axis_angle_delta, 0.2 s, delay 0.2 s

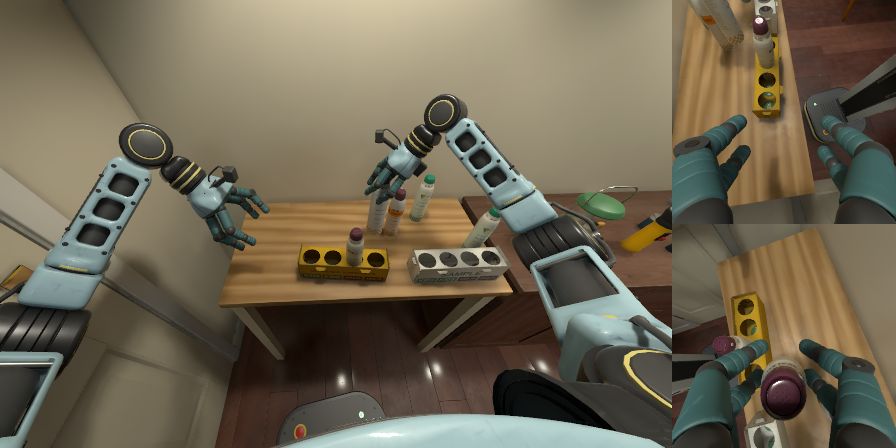R 557 -214 241, 12 50 -86, 90 -42 -12, 30, tips 19 -24 131, 19 23 131, -19 28 132, -19 -29 132. L 491 97 243, -18 -55 -82, -95 30 0, 76, tips 19 46 131, 19 -46 132, -19 -46 131, -19 46 131. Base. Head -12 48. Camera 132 -17 617, 65 -14 -75, -21 -98 0

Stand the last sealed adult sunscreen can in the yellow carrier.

right position: -6.7 1.7 -1.9; rotation: 0.31 0.58 0.75 12.4; gripper: 3.1; thumb: 0.0 -0.1 -0.1; index: 0.0 0.1 0.0; middle: 0.0 -2.6 -1.0; ring: 0.0 2.7 -0.9
left position: 0.0 0.0 0.0; rotation: 0.72 -0.57 0.39 0.1; gripper: 7.6; thumb: 0.0 0.0 0.0; index: 0.0 0.0 0.0; middle: 0.0 0.0 0.0
